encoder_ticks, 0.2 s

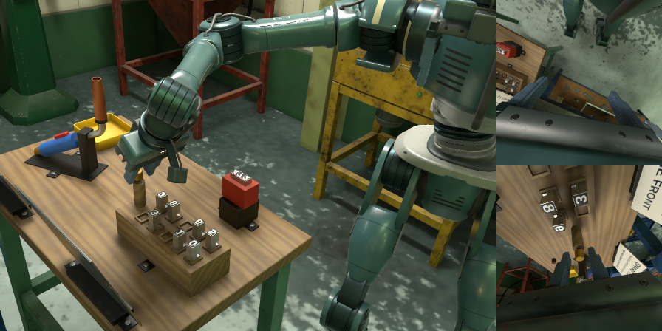R joints 67 63 -68 86 -125 108 -57, 452 -510 134, -15 -48 -86, 96 -28 -1, 32. L joints 118 9 -77 103 -59 99 -80, 286 -34 368, 0 0 -100, 0 100 0, 110. Torso joints 374. Base. Camera 1014 -17 630, -75 -37 -54, -48 88 6
2806,2770,1278,3030,625,3282,1397,32,3392,2153,1171,3224,1382,3173,1138,110,374,0,0,2048

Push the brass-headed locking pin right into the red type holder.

2806,2770,1278,3030,625,3282,1397,0,3392,2152,1171,3224,1382,3173,1138,110,374,0,0,2048
